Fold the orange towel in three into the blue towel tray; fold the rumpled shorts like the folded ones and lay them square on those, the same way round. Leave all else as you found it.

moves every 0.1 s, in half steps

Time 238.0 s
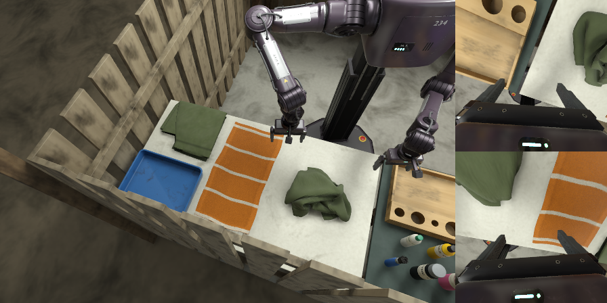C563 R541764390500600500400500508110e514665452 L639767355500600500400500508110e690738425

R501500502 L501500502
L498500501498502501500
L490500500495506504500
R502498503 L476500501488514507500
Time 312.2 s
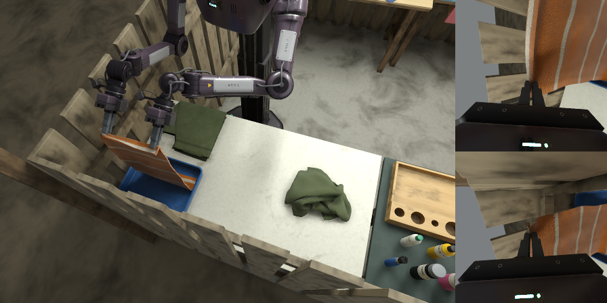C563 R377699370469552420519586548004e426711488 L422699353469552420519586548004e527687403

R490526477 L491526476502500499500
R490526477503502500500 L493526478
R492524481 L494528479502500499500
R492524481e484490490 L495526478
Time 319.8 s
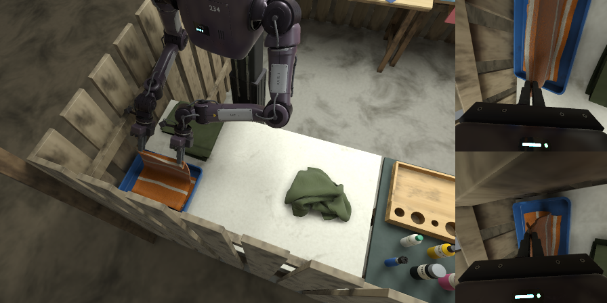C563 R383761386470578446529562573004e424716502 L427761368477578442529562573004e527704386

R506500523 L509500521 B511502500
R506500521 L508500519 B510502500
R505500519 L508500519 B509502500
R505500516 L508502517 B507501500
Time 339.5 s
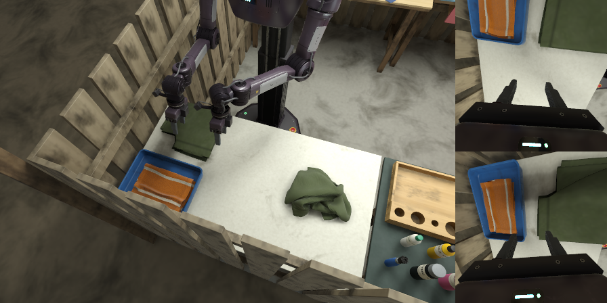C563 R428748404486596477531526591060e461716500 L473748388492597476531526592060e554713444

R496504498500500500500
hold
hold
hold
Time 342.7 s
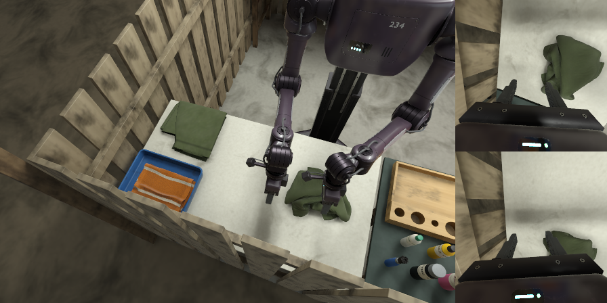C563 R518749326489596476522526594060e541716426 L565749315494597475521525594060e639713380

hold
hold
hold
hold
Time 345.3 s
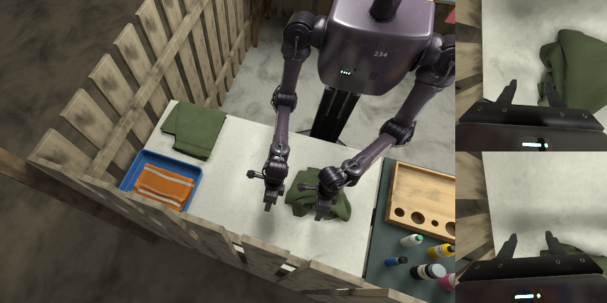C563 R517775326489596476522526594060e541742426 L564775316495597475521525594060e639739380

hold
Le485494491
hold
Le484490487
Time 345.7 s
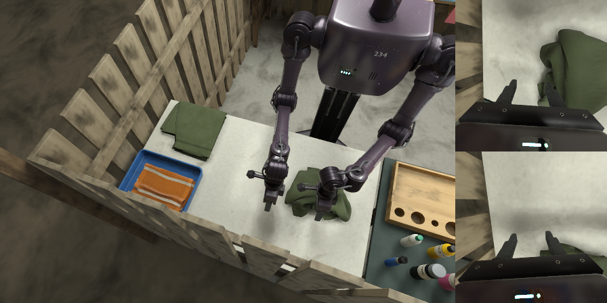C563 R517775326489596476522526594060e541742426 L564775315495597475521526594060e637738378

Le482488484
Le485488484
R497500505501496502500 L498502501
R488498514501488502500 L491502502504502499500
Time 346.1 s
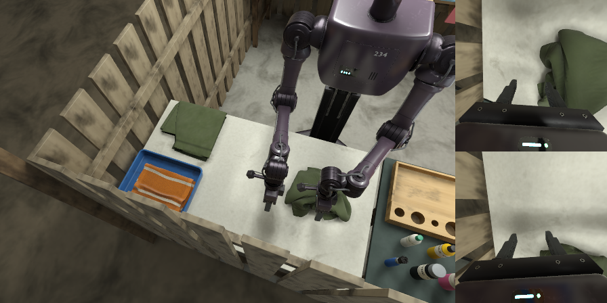C563 R517775326489596476520526594060e541742426 L564775315495597475521525594060e634736376

R482496522501482504500 L487504503506504498500
R475496527502476506500 L482506504506504498500e475484484
R471494531503472508500 L480508500508504497500e475482481
R469494532503470508500 L477508500509506498500e475480484
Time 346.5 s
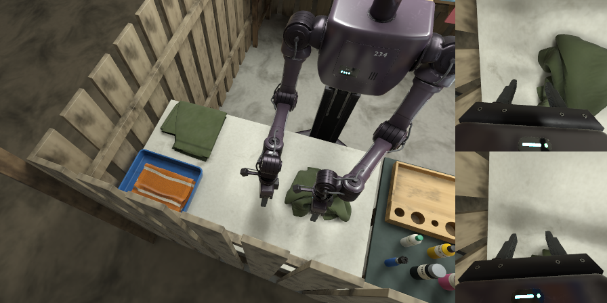C563 R512774332489596476503524597060e542743429 L560776316496598480525520595060e629733373

R466492534503468508500 L478508502509506498500
R466494537503466508500 L477508503509506498500
R466494537503464508500 L476508501510506497500
R464494536505464509500 L474508503510506497500
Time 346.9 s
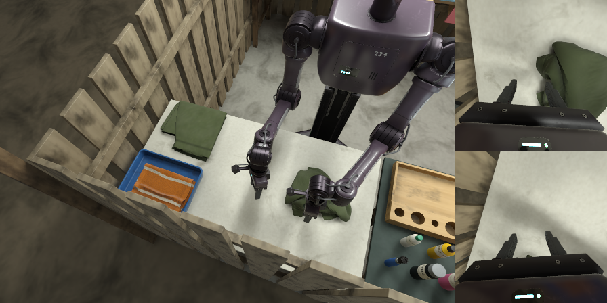C563 R504772339490596475476522595060e546744432 L555778316497599488529512595060e623728369

R464494536505466509500 L474508503509506498500
R466492537503468508500 L476508501509504498500
R469492535503468508500 L477506500509504498500
R471494531503470508500 L480506500509506498500
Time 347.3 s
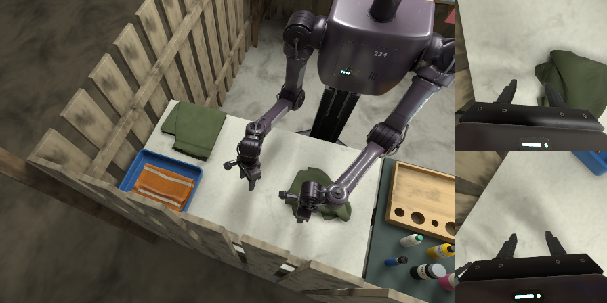C563 R496771347491597476451517586060e549744431 L549780316499600495533505594060e618722365

R473494527503474508500 L483506501506504498500e480466478
R477496523502478506500 L486504501504502499500e484468480
R484496518502484503500 L491502502504502499500e489476486
L497502502503502500500e494488492
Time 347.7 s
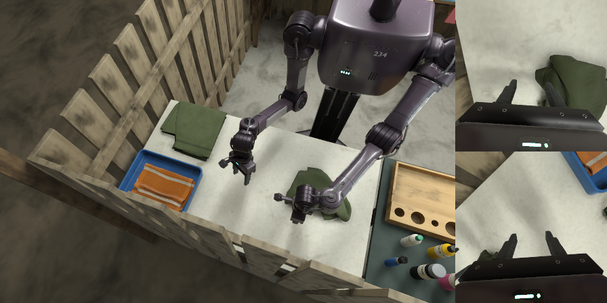C563 R491770352491597476437513576060e551743429 L545781316500600500536500593060e614715361

hold
hold
R501500502 L501498502
L505506506500500500496
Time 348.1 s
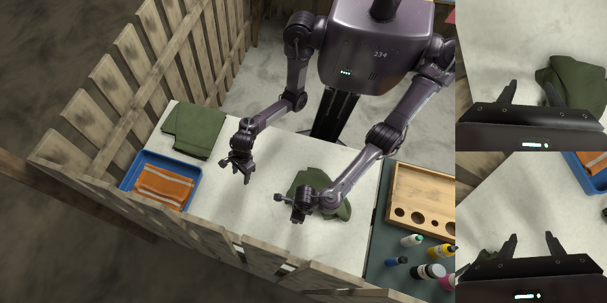C563 R491770352491597476437513576060e551744429 L545781316500600500536500593060e614715361

L511520514
L516530520500500500493
L516532520
L514530517
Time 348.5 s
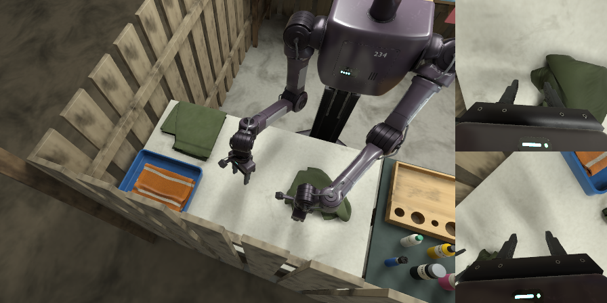C563 R491770352491597476437513576060e551744429 L547787319500600500536500593053e617719363

L511528514
L509526511
L507524505
L505522503
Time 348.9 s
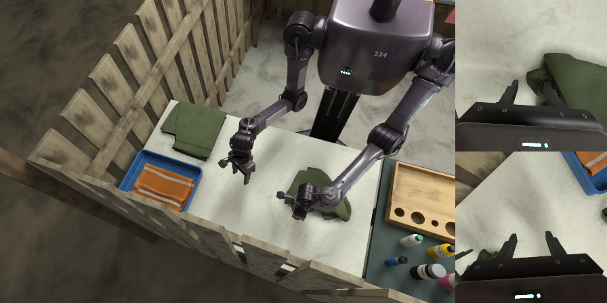C563 R491770352491597476437513576060e551744429 L549793321500600500536500593053e619721364

L504522505
L504520505
L504520505
L504518505
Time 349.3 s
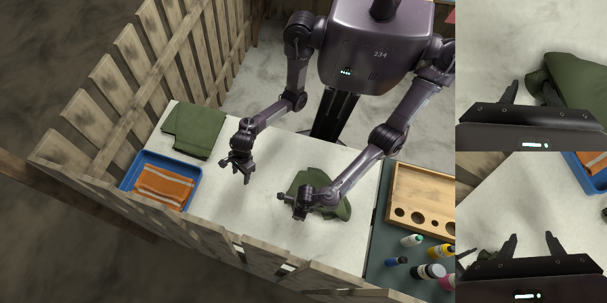C563 R491770352491597476437513576060e551744429 L549797322500600500536500593053e619722364

L502518503
L501516502
L501514502
L501510502
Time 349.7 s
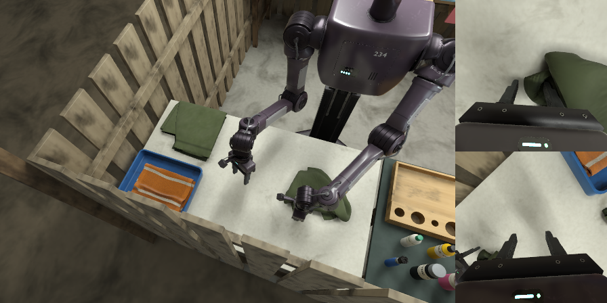C563 R491770352491597476437513576060e551744429 L549800322500600501536499593053e619721364

hold
hold
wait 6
L502506503498500501491
hold
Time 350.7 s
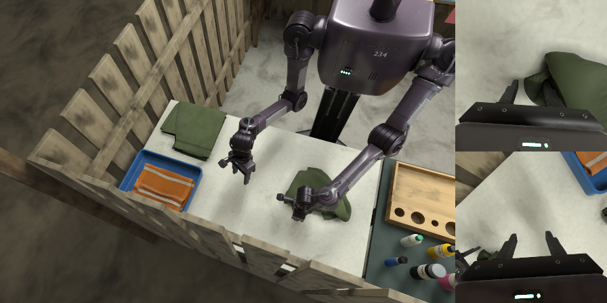C563 R491770352491597476437513576060e551744429 L549801322500600501536499593053e619721364

L503504500
hold
hold
L503504500498500501492
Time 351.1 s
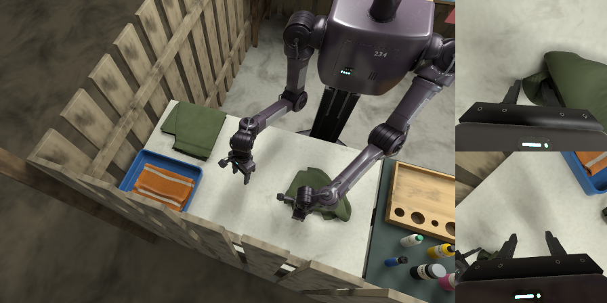C563 R491770352491597476437513576060e551744429 L550801322500600501536499593044e619721364

hold
L503504500498500501497
L503504500497500500490
hold
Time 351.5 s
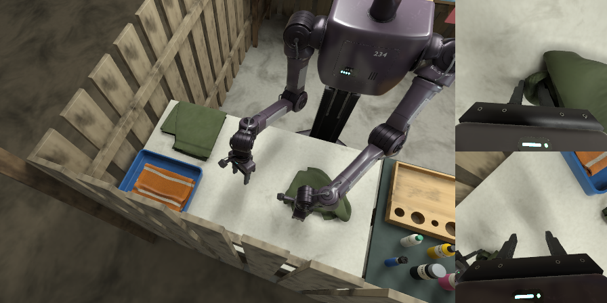C563 R491770352491597476437513576060e551744429 L550801322500600500536500593027e619722364

hold
L502504499500498500492
hold
L501504502
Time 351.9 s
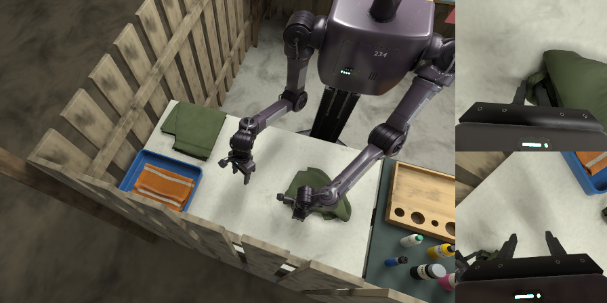C563 R491770352491597476437513576060e551744429 L550801322500600501536499593019e619721364

L501504502498500501492
hold
hold
L503504500500500500494
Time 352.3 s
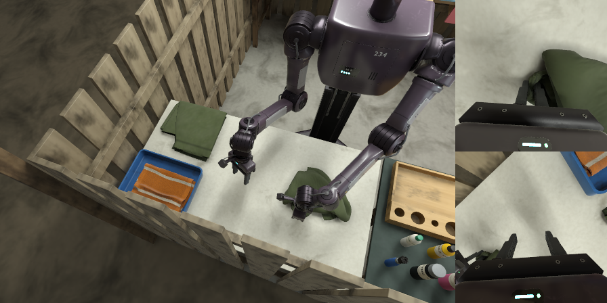C563 R491770352491597476437513576060e551744429 L549801322500600500536500593013e619722364

L503504500500500500494
hold
hold
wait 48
L502496499494500505500
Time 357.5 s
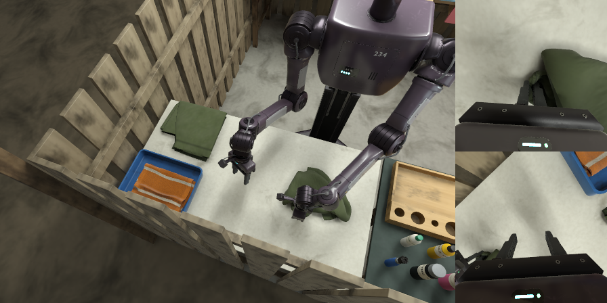C563 R491770352491597476437513576060e551744429 L549800322500600500536500593008e619721364

L503486498489500509500
L505480496487500510500
L503476498486500511500
L503474498486500511500
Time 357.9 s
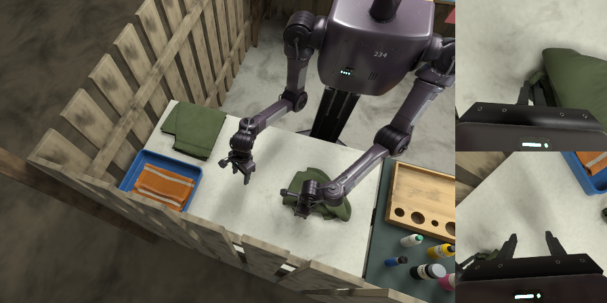C563 R491770352491597476437513576060e551744429 L550796321492599490536512593008e627727366

L506472498487500510500
L506472498487500510500
L505472496485502510500
L506468495483502511500
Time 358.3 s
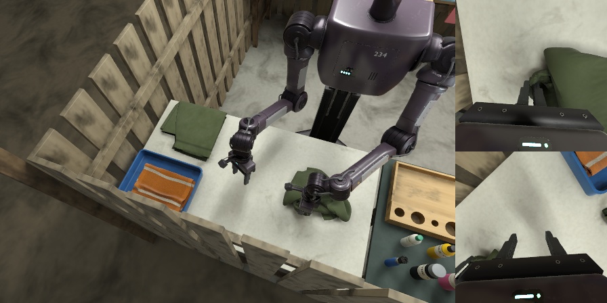C563 R491770352491597476437513576060e551744429 L551790320485597479535525590008e635731367

L509468495485500510500
L509468493483500511500
L509466493483502511500
L512464493483502511500
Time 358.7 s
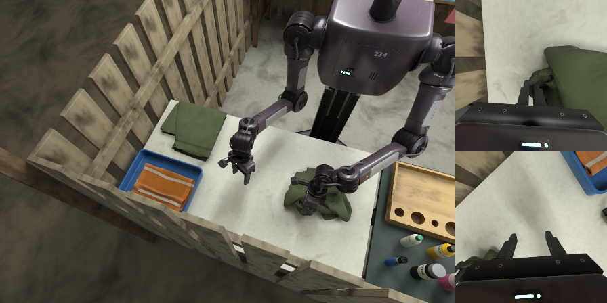C563 R491770352491597476437513576060e551744429 L553782318477592468533539586007e644733366

L512462493481502512500
L514462492480502510500
L514460492480502510500
L514458492482502509500
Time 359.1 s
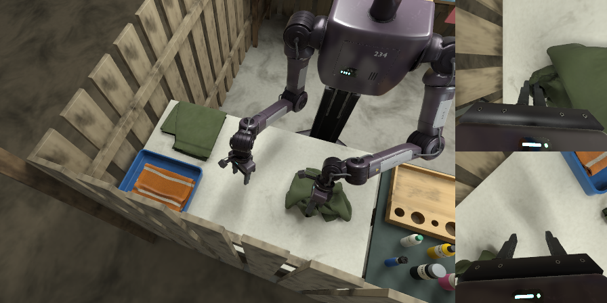C563 R491770352491597476437513576060e551744429 L556774316469584455531553579007e656731362

L514460492482500509500
L512460493483500508500
L513458494485502507500
L513458494485500507500
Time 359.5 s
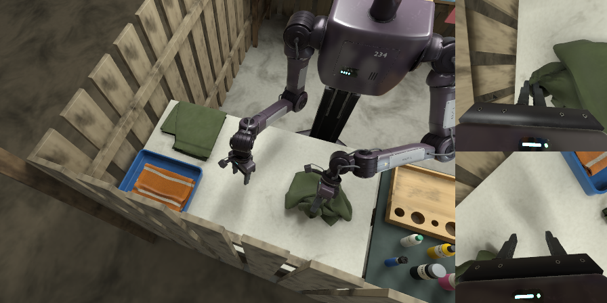C563 R491770352491597476437513576060e551744429 L558764315464576446528564571007e664727358

L514458492485500507500
L514458492484500505500
L511456491485500504500
L511456491487498506500
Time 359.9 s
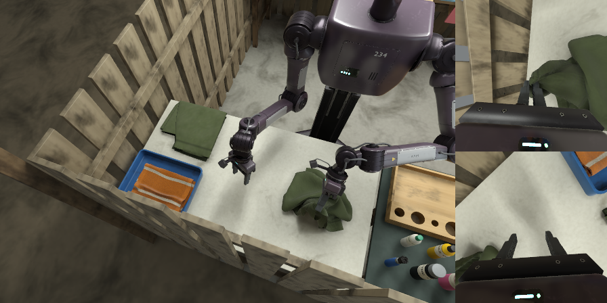C563 R491770352491597476437513576060e551744429 L561755313461568438525573564007e670721353

L511454491487498506500
L512454493485500504500
L512454493485500504500
L513454490488498504500
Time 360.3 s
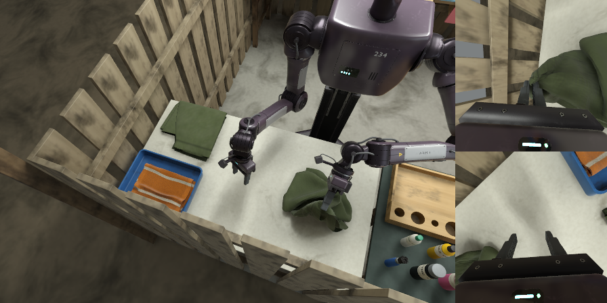C563 R491770352491597476437513576060e551744429 L563745311460560431522580556007e675715349

L511452491488498504500
L509452493487498503500
L509452493490498503500
L509454493490498503500
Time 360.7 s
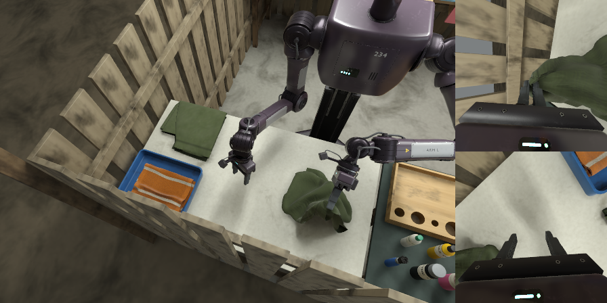C563 R491770352491597476437513576060e551744429 L565735308459553426519585550007e677710346

L509454493490498503500
L509452493490498503500
L508452494491498502500
L508452494491498502500
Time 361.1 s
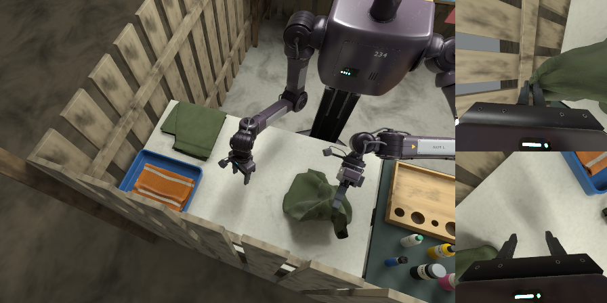C563 R491770352491597476437513576060e551744429 L567724306460547421517588544007e678708345

L506454495491498502500
L507452492491498502500
L507452492491496502500
L508452494491496502500
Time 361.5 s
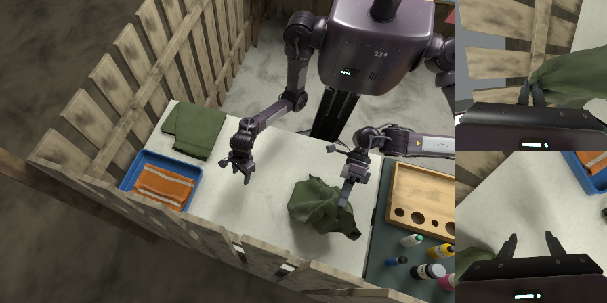C563 R491770352491597476437513576060e551744429 L568714304461542418515591539007e678707345

L506452495493496501500
L507452492493496501500
L505452493493496501500
L507450492493496501500
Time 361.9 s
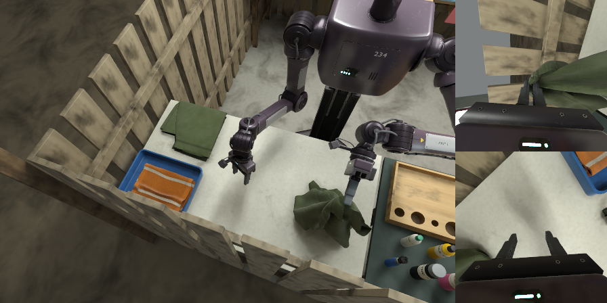C563 R491770352491597476437513576060e551744429 L570704303463537415514593535007e676710345

L505452493493496501500
L505452493494494499500
L503454495496496501500
L502472496
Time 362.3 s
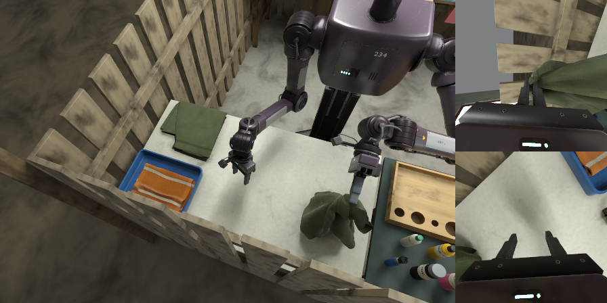C563 R491770352491597476437513576060e551744429 L570694301466535413512594532007e670713346

L503490500497498500500
L502498503
hold
hold
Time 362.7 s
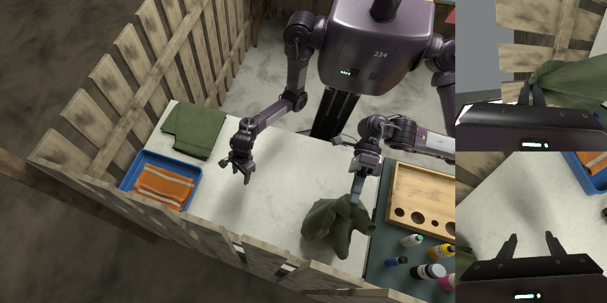C563 R491770352491597476437513576060e551744429 L570694301467534412512594532007e670712345

hold
L500498503
hold
L500498503
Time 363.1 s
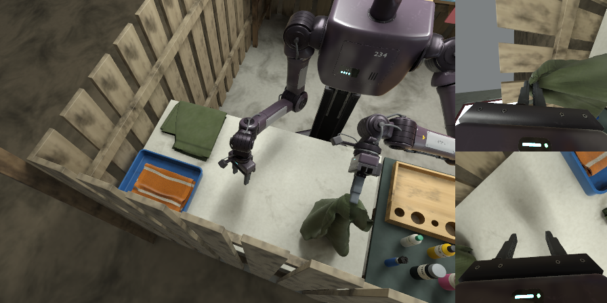C563 R491770352491597476437513576060e551744429 L570694301467534412512594532007e670712345

hold
hold
hold
R501498502
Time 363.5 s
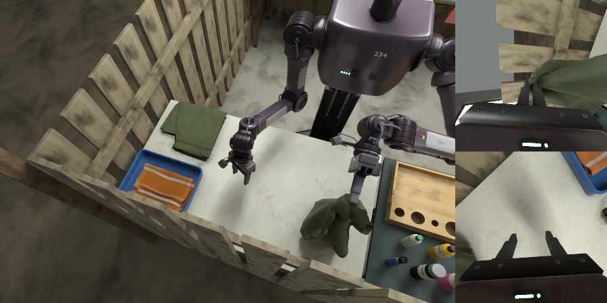C563 R491770352491597476437513576060e551744429 L570694301467534412512594532007e670712345

R501490502e501488494 L501490502e498494501
R501478502e502474496 L501476502e498478501
R501464502e500462497 L501462504e498466501
R502452503e499458496 L501450504e492466503
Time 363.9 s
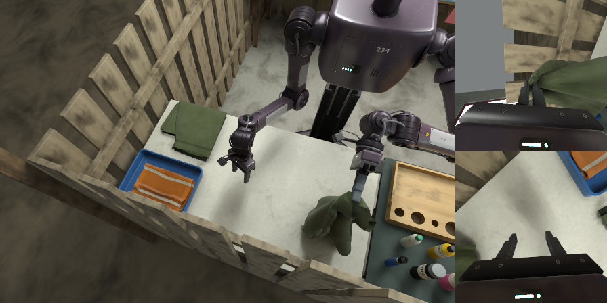C563 R491764352491597476437513576060e551739428 L570688301466534412512594532007e669708345

R500450503e499458496 L501450504e494466502
R500458503e499460498 L501458502e501462502
R501464502e498462501 L501462502e503460500
R501464502e498462501 L501462502e503460500
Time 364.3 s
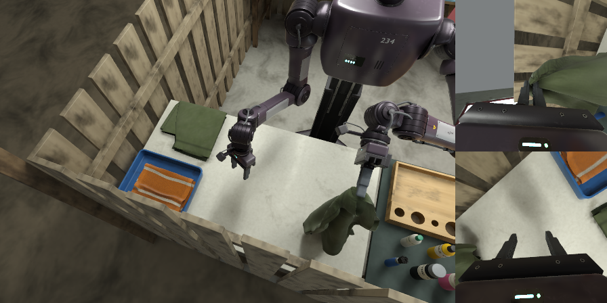C563 R491754352491597476437513576060e551730428 L570678300466534412512594532007e668701346

R500462503e499462498 L501460504e500462500
R500464503e500462500 L501464504e503460500
R501464502e498462501 L502462503e503460500
R502466503e498462501 L501464502e504458499
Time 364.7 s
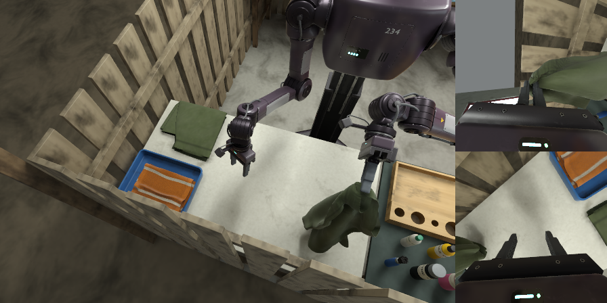C563 R491746352491597476437513576060e551722428 L570670301466534412512594532007e668692346

R502474503e497462505 L501472502e510454497
R501488502e497476505 Le512466496
L502496503
hold
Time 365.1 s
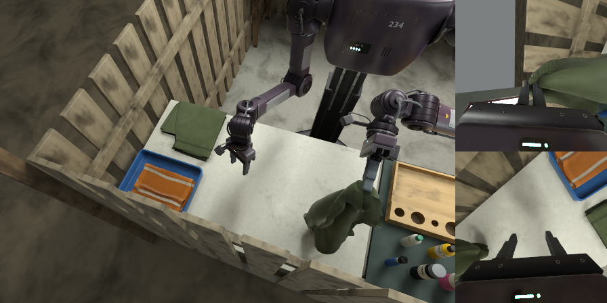C563 R491744352491597476437513576060e551717429 L570668301467534412512594532007e670686345

hold
hold
hold
hold
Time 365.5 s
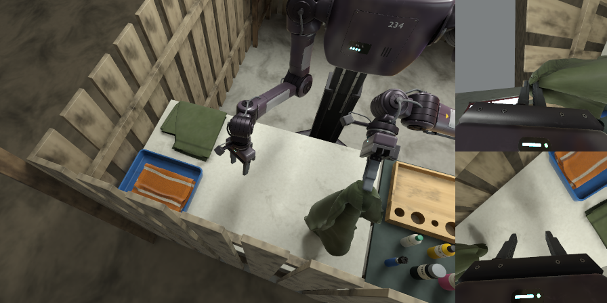C563 R491744352491597476437513576060e551717429 L570668301467534412512594532007e669686345

hold
hold
hold
hold
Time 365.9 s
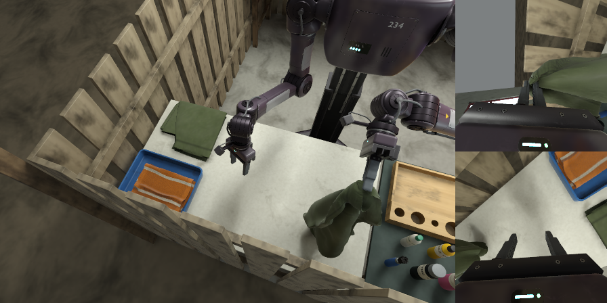C563 R491744352491597476437513576060e551717429 L570668301467534412512594532007e669686345

hold
hold
hold
hold
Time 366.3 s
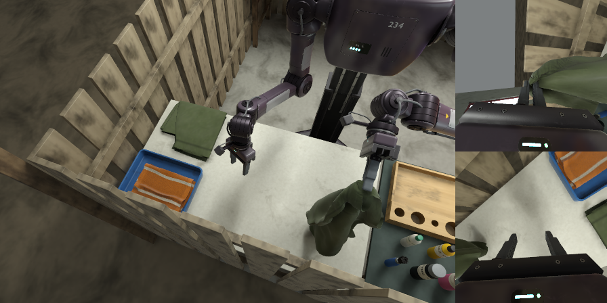C563 R491744352491597476437513576060e551717429 L570668301467534412512594532007e669686345

hold
hold
hold
hold
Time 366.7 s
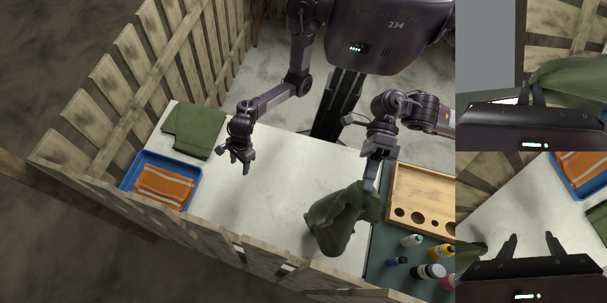C563 R491744352491597476437513576060e551717428 L570667301467534412512594532007e669686345

hold
hold
hold
hold
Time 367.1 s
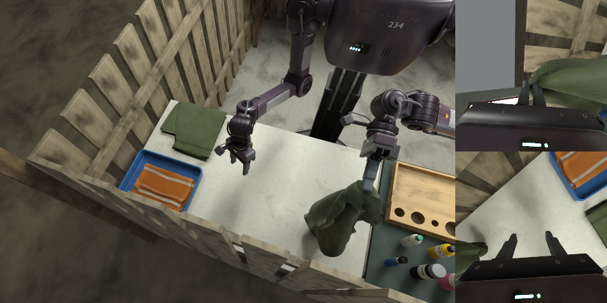C563 R491744352491597476437513576060e551717428 L570667301467534412512594532007e669686345

hold
hold
hold
hold
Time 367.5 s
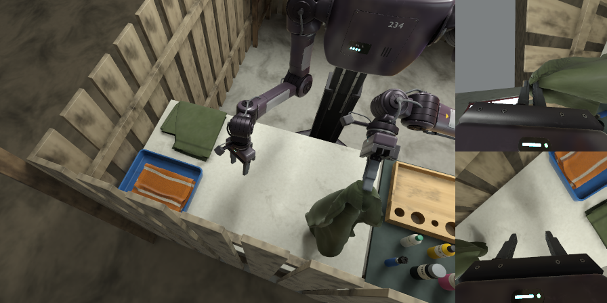C563 R491744352491597476437513576060e551717428 L570667301467534412512594532007e669686345

hold
hold
hold
hold
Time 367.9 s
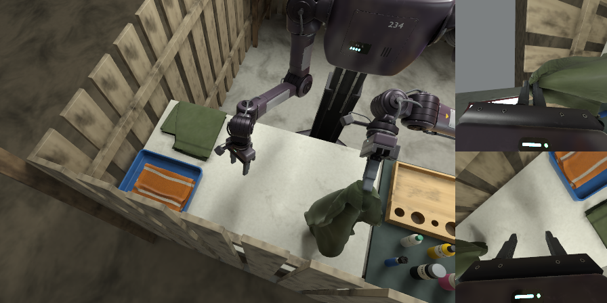C563 R491744352491597476437513576060e551717428 L570667301467534412512594532007e669686345

hold
hold
hold
hold
